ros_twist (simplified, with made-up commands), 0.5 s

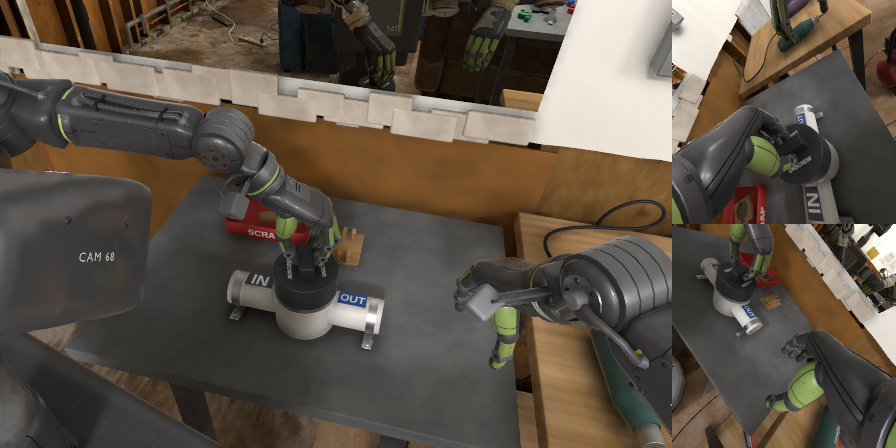R 400 -220 175, -1 0 -100, 78 63 -1, 72, tips 15 3 125, 21 90 125, 4 91 126, -12 91 122, -28 92 108. L 437 48 138, 0 0 -100, -52 85 0, 18, tips 17 -29 125, 21 -62 125, 5 -62 125, -13 -61 121, -28 -59 109. Base. Camera 1 -198 636, 69 32 -65, 45 -89 5

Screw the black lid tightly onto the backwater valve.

right_twist: {linear: {x: 0.001, y: 0.000, z: -0.001}, angular: {x: 0.00, y: 0.00, z: 0.00}}
right_gripper: {position: 0.072}
right_thumb: {thumb_x: 0.000, thumb_y: 0.000, thumb_z: 0.000}
right_index: {index_x: 0.000, index_y: 0.000, index_z: 0.000}
right_middle: {middle_x: 0.000, middle_y: 0.000, middle_z: 0.000}
right_ring: {ring_x: 0.000, ring_y: 0.000, ring_z: 0.000}
right_little: {little_x: 0.000, little_y: 0.000, little_z: 0.000}
left_twist: {linear: {x: 0.082, y: -0.043, z: -0.003}, angular: {x: -0.01, y: 0.01, z: 0.40}}
left_gripper: {position: 0.050}
left_thumb: {thumb_x: 0.001, thumb_y: 0.053, thumb_z: 0.003}
left_index: {index_x: 0.001, index_y: -0.043, index_z: 0.002}
left_middle: {middle_x: 0.000, middle_y: -0.037, middle_z: 0.002}
left_ring: {ring_x: 0.000, ring_y: -0.033, ring_z: 0.000}
left_little: {little_x: -0.001, little_y: -0.037, little_z: 0.002}
cmd_vel: {linear: {x: 0.000, y: 0.000}, angular: {z: 0.000}}
